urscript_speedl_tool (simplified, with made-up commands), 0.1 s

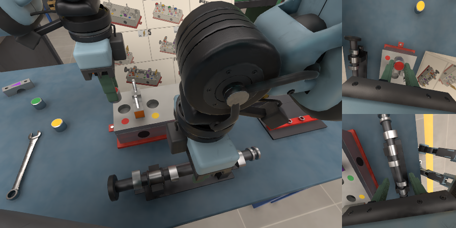R 40 288 123, 0 100 0, 24 0 -97, 54. L -128 244 264, -2 100 -1, -22 0 98, 29. Base. Head 8 51. Camera 1231, 0 78 63, 100 0 0

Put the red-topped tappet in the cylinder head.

right: speedl(in_tool([0.000, 0.000, 0.000, 0.00, 0.00, 0.00]), a=5)
right: rq_move(131)
left: speedl(in_tool([-0.011, 0.009, 0.012, 0.00, 0.00, 0.00]), a=5)
left: rq_move(255)
set_base([0.000, 0.000, 0.00])
set_head([0.00, 0.00])
